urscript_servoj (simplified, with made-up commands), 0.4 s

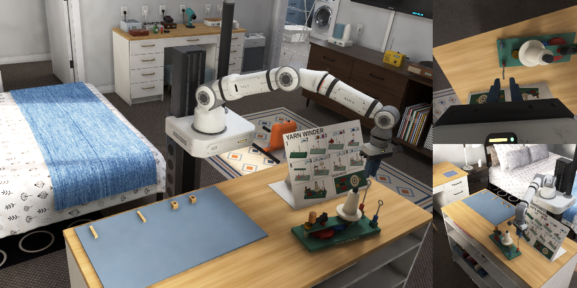R joints -20 58 45 0 77 30, 745 252 1068, 0 -1 -100, -17 -98 1, 20. Torso joints 594. Base. Camera 1436 -959 1811, -71 52 -47, 56 83 8
servoj([-0.3544, 1.0192, 0.7864, -0.0078, 1.3367, 0.5317])
rq_move(209)
set_torso([0.594])
set_base([0.000, 0.000, 0.0000])

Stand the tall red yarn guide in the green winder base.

servoj([-0.3541, 0.8307, 1.0797, -0.0078, 1.2338, 0.5323])
rq_move(139)
set_base([0.000, 0.000, -0.0004])
